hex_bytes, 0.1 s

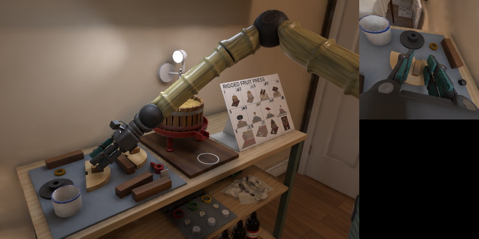R -261 461 764, -75 60 -27, -34 0 94, 34. Camera 1274, 1 37 93, 100 -3 0

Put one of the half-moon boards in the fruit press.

7E2804828800800800B32
